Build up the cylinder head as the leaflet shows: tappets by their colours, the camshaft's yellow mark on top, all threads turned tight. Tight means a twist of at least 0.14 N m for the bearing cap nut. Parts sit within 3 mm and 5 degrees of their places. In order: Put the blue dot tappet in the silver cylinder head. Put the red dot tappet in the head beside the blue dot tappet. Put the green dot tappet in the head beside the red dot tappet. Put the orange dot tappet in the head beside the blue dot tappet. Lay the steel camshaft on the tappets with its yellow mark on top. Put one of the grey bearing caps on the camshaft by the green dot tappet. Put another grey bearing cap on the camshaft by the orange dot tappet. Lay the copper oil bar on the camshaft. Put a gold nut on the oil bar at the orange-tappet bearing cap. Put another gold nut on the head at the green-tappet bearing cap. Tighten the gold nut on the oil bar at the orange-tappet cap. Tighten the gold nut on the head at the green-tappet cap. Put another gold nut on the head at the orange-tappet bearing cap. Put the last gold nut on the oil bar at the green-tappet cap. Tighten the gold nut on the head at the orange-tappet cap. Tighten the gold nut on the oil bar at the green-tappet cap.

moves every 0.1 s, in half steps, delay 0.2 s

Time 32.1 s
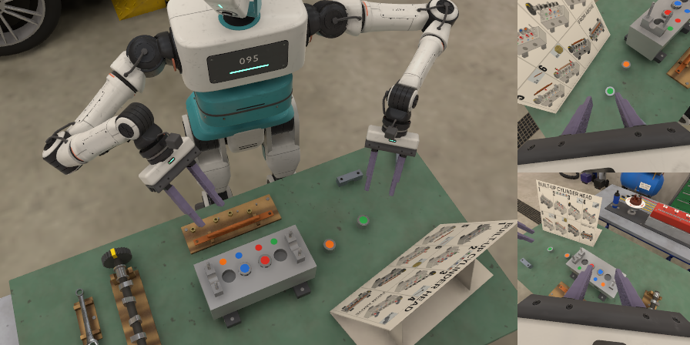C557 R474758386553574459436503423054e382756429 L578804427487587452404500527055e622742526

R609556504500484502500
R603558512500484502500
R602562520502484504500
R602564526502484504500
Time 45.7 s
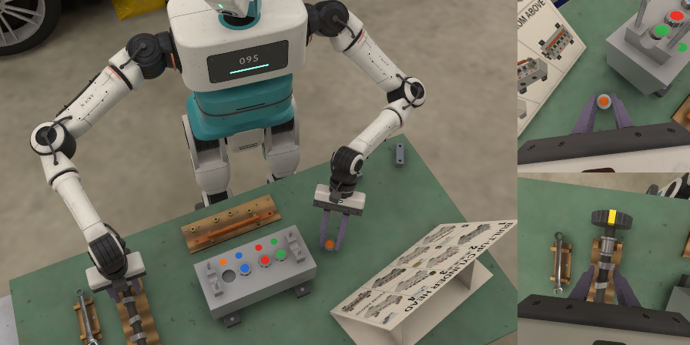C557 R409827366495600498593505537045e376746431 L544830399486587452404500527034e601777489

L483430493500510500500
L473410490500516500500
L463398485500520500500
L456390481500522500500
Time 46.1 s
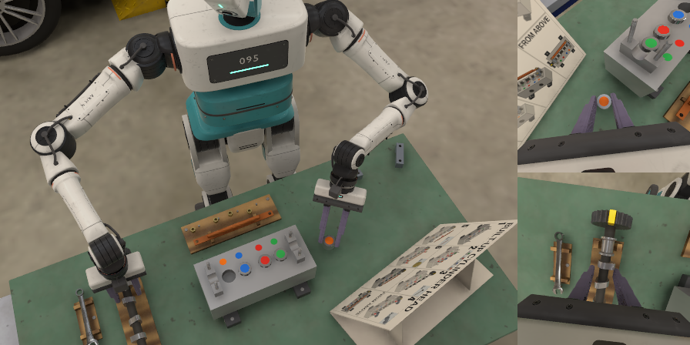C557 R409827366495600498593505537045e376746431 L543821398484587452405500531034e602774486

L450390482500524500500
L446396478500524500500
L440408474500524500500
L425432470500524502500
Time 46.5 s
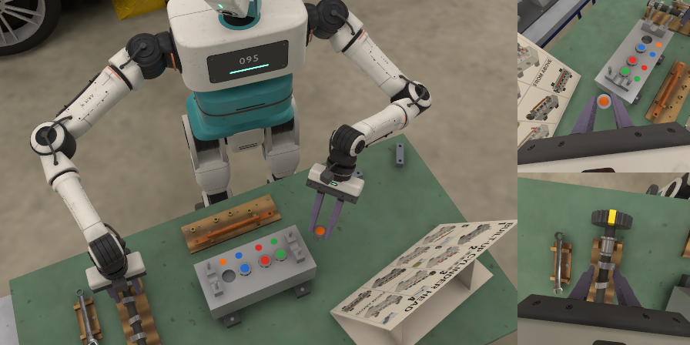C557 R409827366495600498593505537045e376746431 L534798394477587456411500546034e599766473

L411460465500524502500
L403494459498524500500
L399520458498524500500
L399536458498524500500
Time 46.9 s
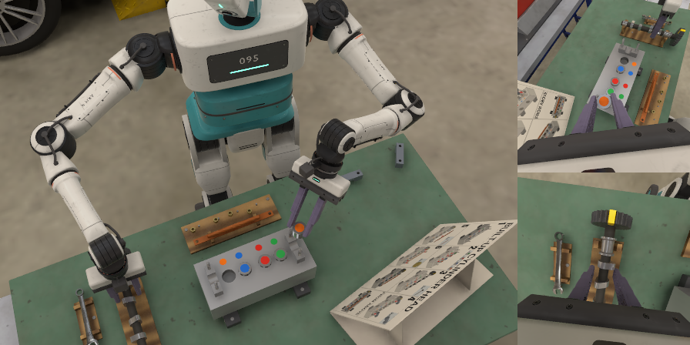C557 R409827366495600498593506537045e376746431 L520783389470587461420499559034e589758458

L399544458498524502500
L399550458498524502500
L403552459498522502500
L419550466498518500500
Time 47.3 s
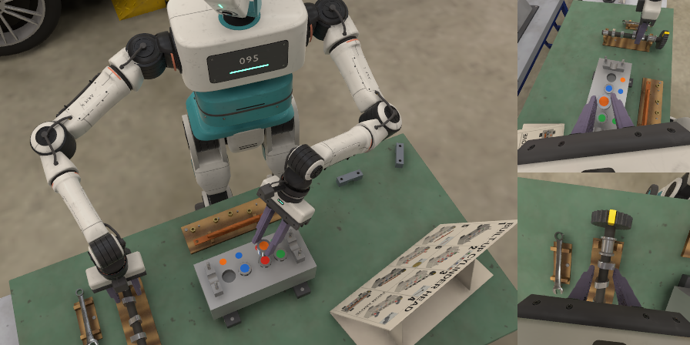C557 R409827366495600498593506537045e376746431 L495789379462587468434499575034e572757449

L440546472498514500500
L465536483498508500500
L485524491
L498512496498500500500
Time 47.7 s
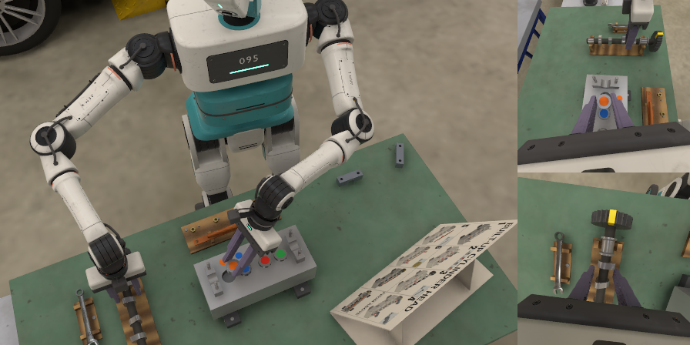C557 R409827366495600498593506537045e376746431 L477800371458587474446499584034e555757444

hold
hold
hold
L500502502
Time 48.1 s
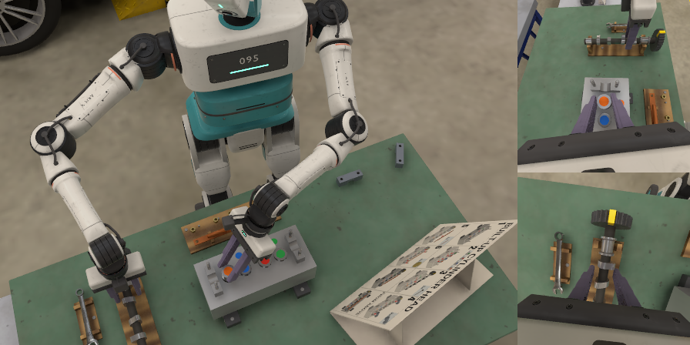C557 R409827366495600498593505537045e376746431 L475803370458587474447500585034e552758444

L498502502
L498504500
L498508500
L500510500
L500510500
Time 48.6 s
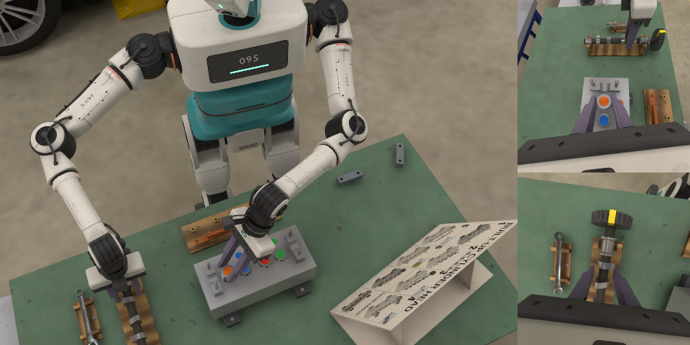C557 R409827366495600498593505537045e376746431 L475804370458587474447500585034e552758444

L500510500
L500510502
L500510500
L500510500
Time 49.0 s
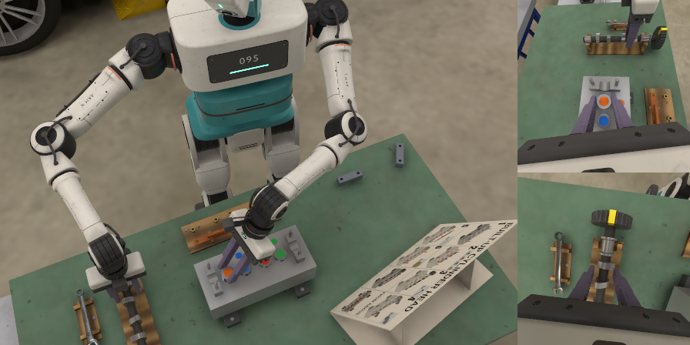C557 R409827366495600498593505537045e376746431 L475806371458587474447500585034e552759445

L500510500
L500510500
L500508500
hold
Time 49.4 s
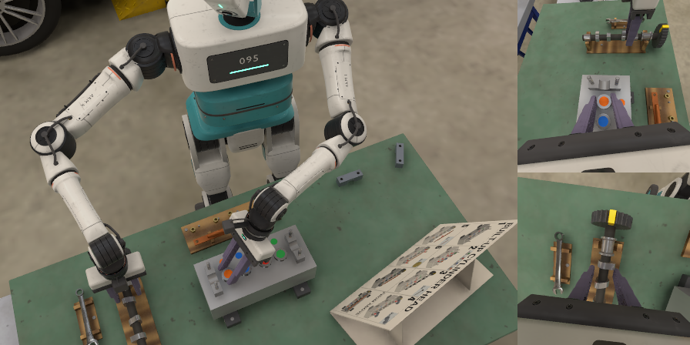C557 R409827366495600498593505537045e376746431 L475808371458587474447500585034e552760445

hold
hold
R500500500500500500460 L500500500500500500510
R500500500500500500460 L500500500500500500509
R500500500500500500460
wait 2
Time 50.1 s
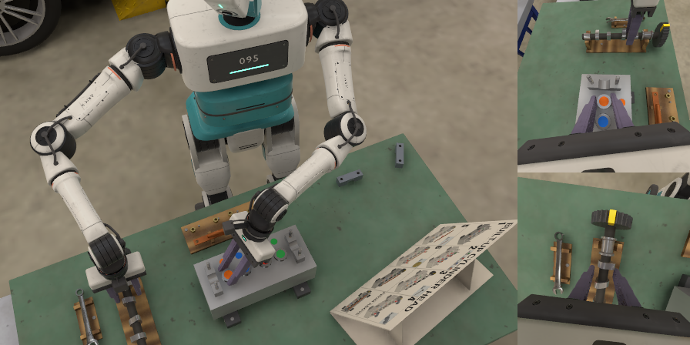C557 R409827366495600498593505537045e376746431 L475809371458587474447500585034e552760445

R500500500500500500472
hold
hold
R500496500 L504496502
R500488500 L506488504
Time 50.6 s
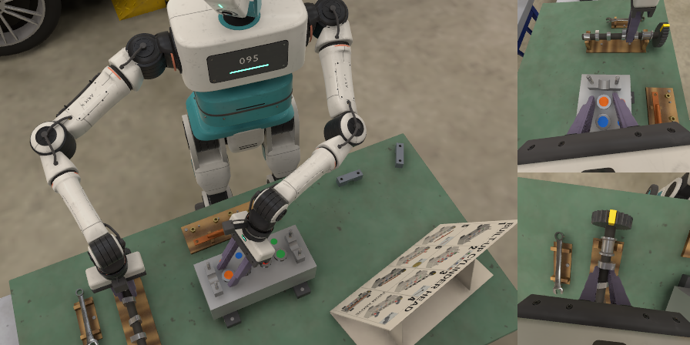C557 R409827366495600498593505537021e376746431 L475809371457587474447500585043e552760445

R504472500 L519476511500498500500
R510448501500504500500 L536464521500492500500
R524428500500512500500 L557454536500484500500
R538416505498520500500 L578452546500474500500e578510524
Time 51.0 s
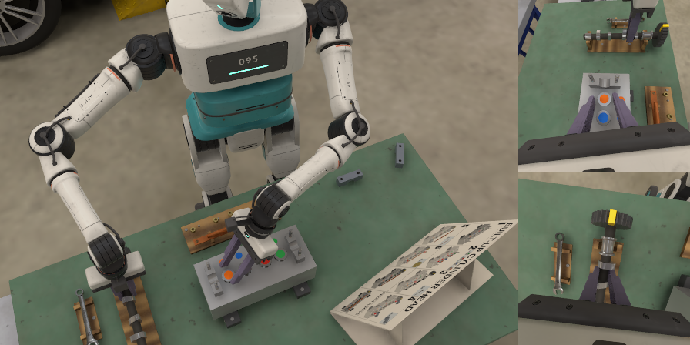C557 R409826366495600499593505537021e376745432 L477807371458587473446500584043e555760445

R555424510498524500500 L592454553502468498500e585510532
R567434511500530500500 L597458557502468498500e581504534
R573444515500534500500 L601464559504466498500
R575442514498534500500 L603470560504464500500
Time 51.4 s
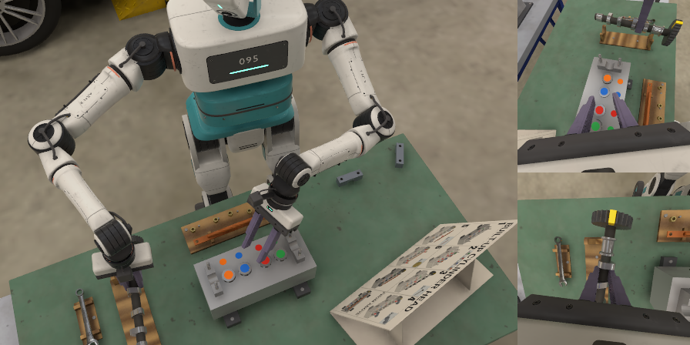C557 R418811367495600499598506521021e377742430 L495796382465587465430500571043e571761450

R575442516500534500500 L605486562504464500500
R577442514500534498500 L605508562504464498500
R577442514500534498500e540480473 L603528560504466498500
R575442514500534500500e544476473 L599542561504466498500
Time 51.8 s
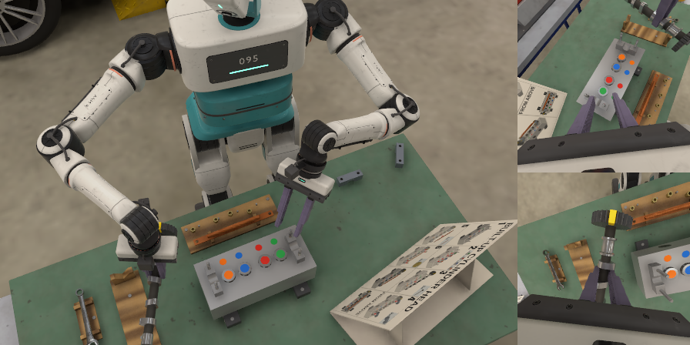C557 R432802370494600500600506496021e384740424 L514791393474587459415500553043e588762460

R573444517500534500500e548478472 L593548557504466500500
R573448517500534500500e554478472 L586548552504470500500
R577454516500534500500e554474476 L569540541504476498500
R581460514500534500500e557464480 L544526529502484498500
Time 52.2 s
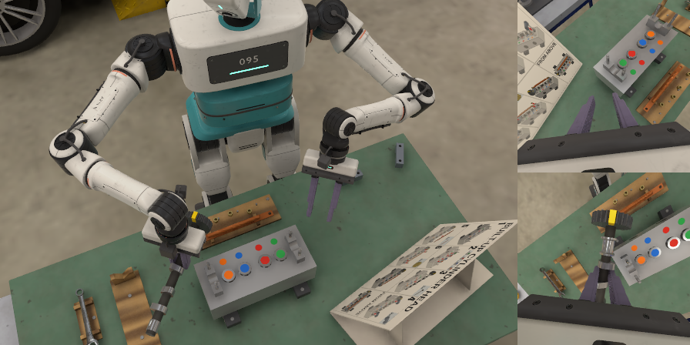C557 R451791373494600502594506466021e394736418 L538800407487588455404499527043e602766476

R583466516500534498500 L523514516500490500500
R585470516500534498500
R590472517500534498500 L502500502
R588474517500534500500e571470489
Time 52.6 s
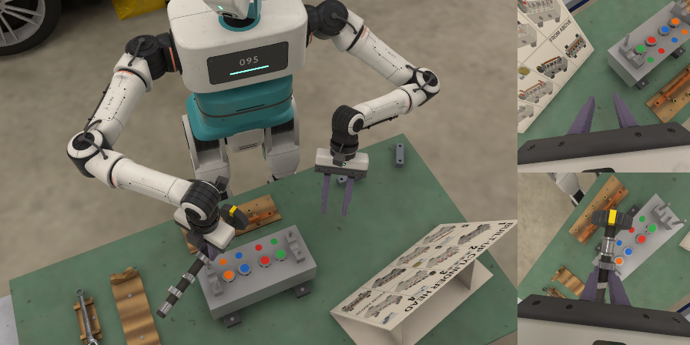C557 R468785377495600504581506442021e406730413 L546805412492589455401499516043e608767487

R586478518500534500500e570472493
R583482516500534498500e564484497
R579496516500534498500e564494499 L500500502
R575512514500534500500e564504501
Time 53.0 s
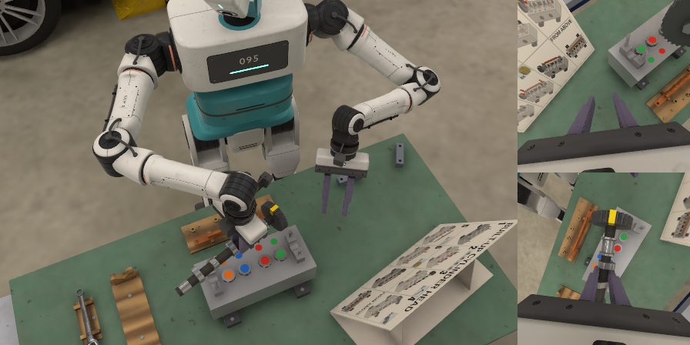C557 R487782380496600505562507422021e422726410 L546805412492589455401499516043e608766487

R563530513500528498500e550514502 Le502496502
R547544510500520498500e532522502 Le502498500
R525550506500512498500e516526501
R510548503500506498500e504524498
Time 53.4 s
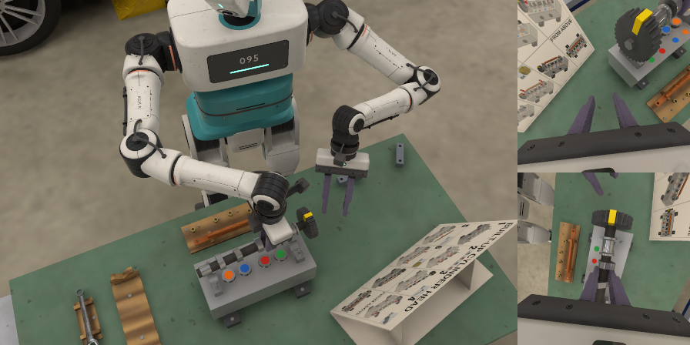C557 R503788383497600506542506409021e435728410 L547805412492589455401499516043e608766487

R502536502e496522500
R498520502e502512498
R500506502e498502500
Re498498500
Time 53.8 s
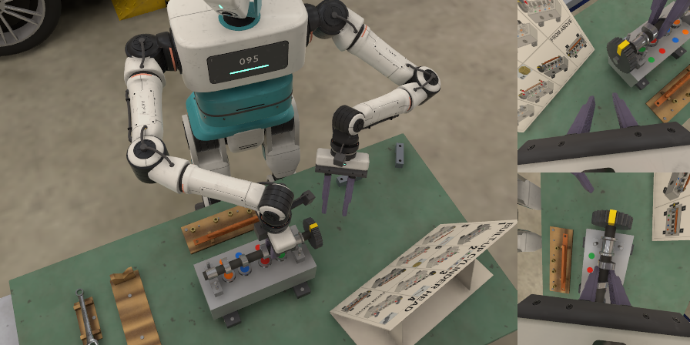C557 R505799383498600506537506407021e438734410 L546805412492589455401499516043e608766487

hold
hold
hold
hold
hold
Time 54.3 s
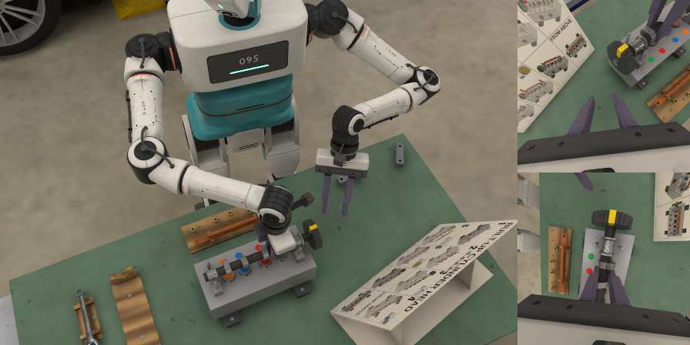C557 R505801383498600506538506408021e438735410 L546805412492589455401499516043e608766487

R500486504 L500496504
hold
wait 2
R500490500502500500500
R500490500
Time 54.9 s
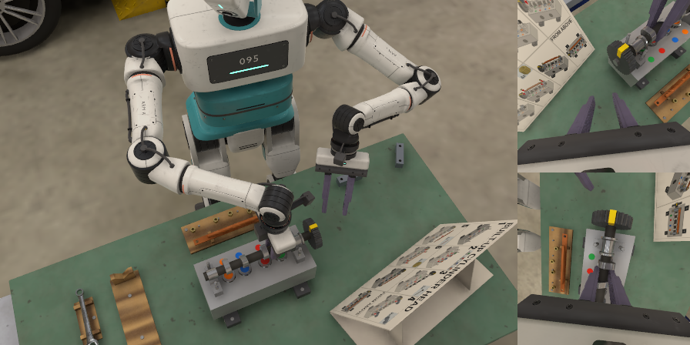C557 R505800383498600506538506408021e438735410 L547805412492589455401499516043e608766487

R500492500502500502500
R500494500
R500498500
R500500502
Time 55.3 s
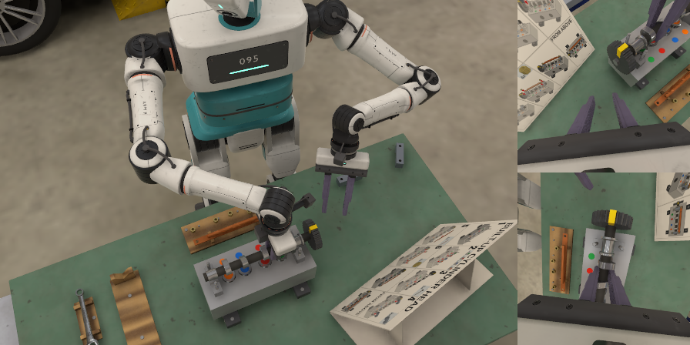C557 R505801383496600507538508408021e439735410 L547805412492589455401499516043e608766487

R500500502
R502500500
R500500500
R500500502
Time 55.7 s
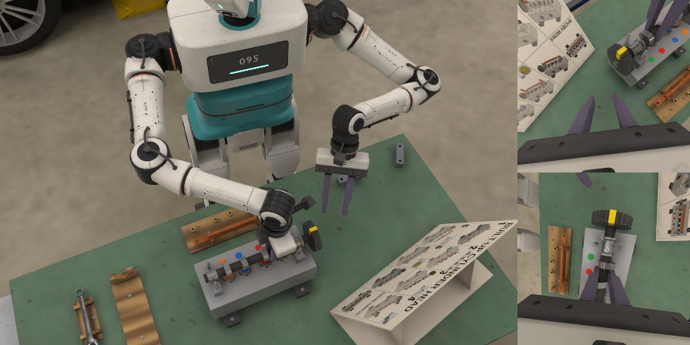C557 R505803383496600507538508408021e439736410 L547805412492589455401499516043e608766487

R500498502
R500498502
R500500502
R500500502
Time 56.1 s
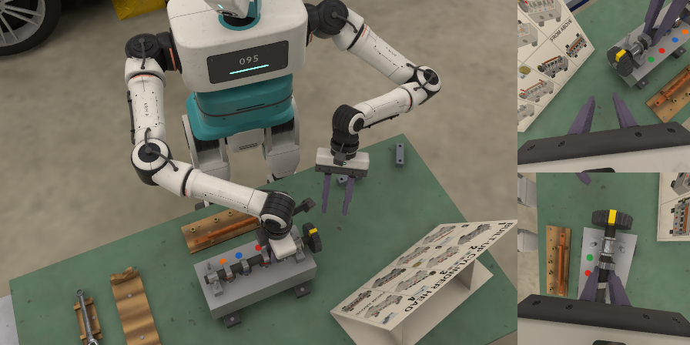C557 R505805383496600507538508408021e439737410 L547805412492589455401499516043e608766487

R500498500
R500496500
hold
R500496500500500502500
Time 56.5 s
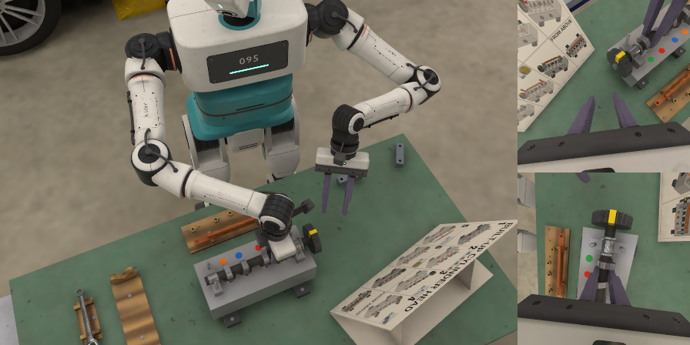C557 R505807383497600507538508408021e439738410 L546805412492589455401499516043e608766487

hold
hold
hold
L498500500e496508498
L496500500500502502500e494512500
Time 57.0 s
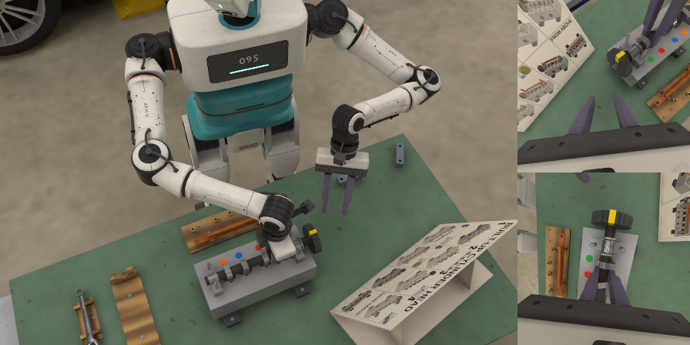C557 R505807383497600508537508408021e439738410 L546805412492589455401499516043e608766487

L494498502500504504500e494512504
L492496505500504504500e495516508
L490496505500506506500e491522511
L488496505499508508500e491526515
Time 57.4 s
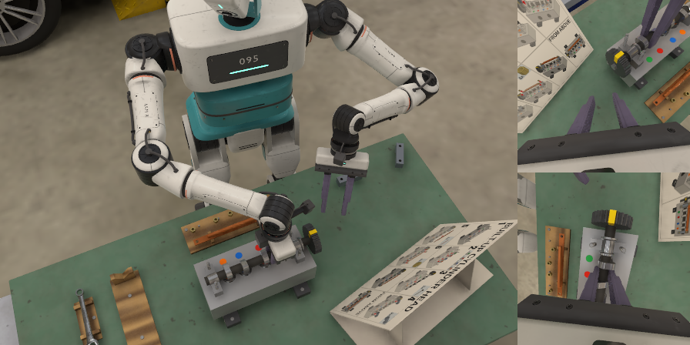C557 R505807383497600508537508408021e439738410 L546805412490589456402498518043e608768488

L488496505499508510500e489532519
L490496507499508512500e484536521
L494496506499508512500e482538527
L499496510497508512500e480540534
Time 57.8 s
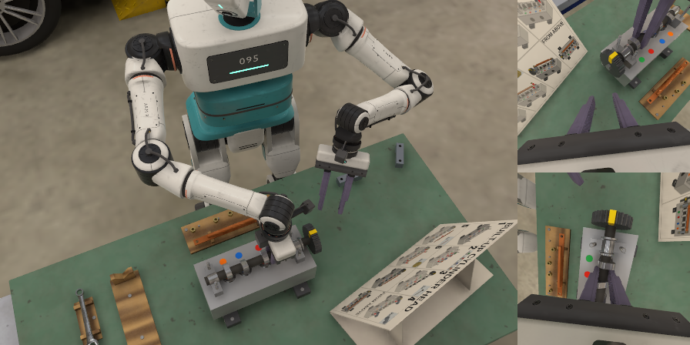C557 R505807383497600508537508408021e439738410 L543804413483588456403492523043e605774491

L505498512495508512500e479542540
L513500513495506512500e477544544
L521502516495504512500e474542550
L532506520495504510500e470540556
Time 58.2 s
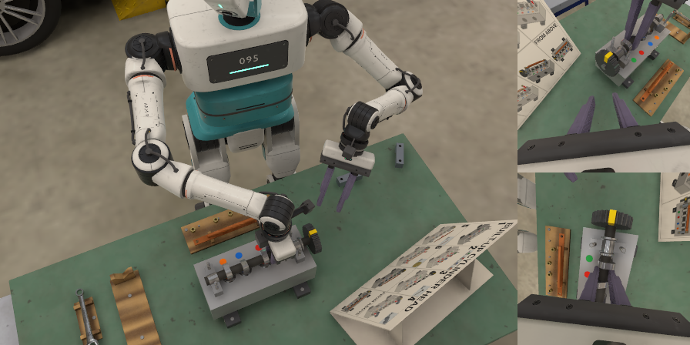C557 R505807383497600508537508408021e439738410 L543803415472585456406484529043e601782498

L542510525495502510500e469536563
L550514530497498508500e469534567
L559518538496496506500e467528571
L566524545496494502500e466524577
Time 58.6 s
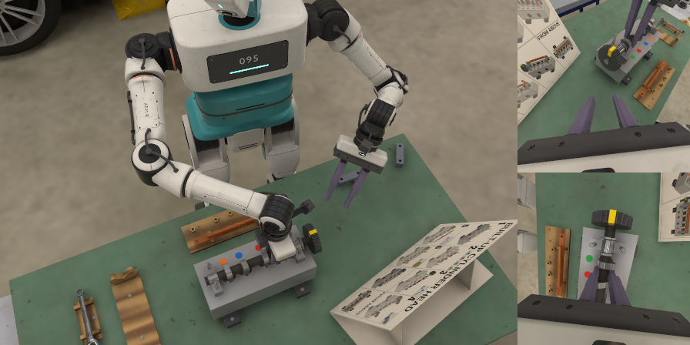C557 R505807383497600508537508408021e439738410 L550804420463580453408477533043e595791511

L572526553496494498500e466516579
L577528562498492496500e466510579
L580528570500492494500e466502581
L580528576501492492500e468496579
